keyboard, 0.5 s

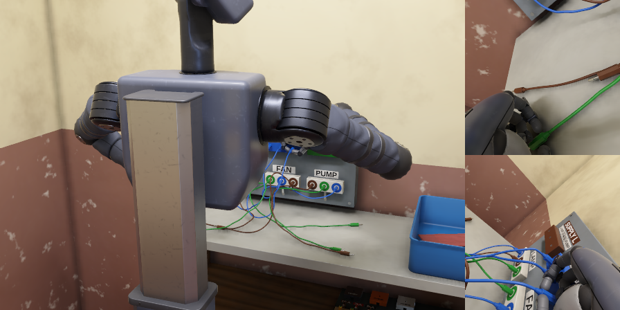R 180 472 1615, -23 92 31, -83 -35 43, 0, tips 18 37 105, 19 56 108, 7 45 62, -10 43 55, -22 42 50. L -167 678 1469, -8 100 4, -6 3 -100, 8, tips 17 -30 106, 18 -64 107, 6 -44 74, -10 -41 66, -22 -40 59. Base. Camera 673, 0 28 96, 100 2 0

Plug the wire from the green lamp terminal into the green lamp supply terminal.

R> d5 r6 w5 i3 e1 l1 thumb 0 1 0 index 1 -1 -1 L> index 1 1 1
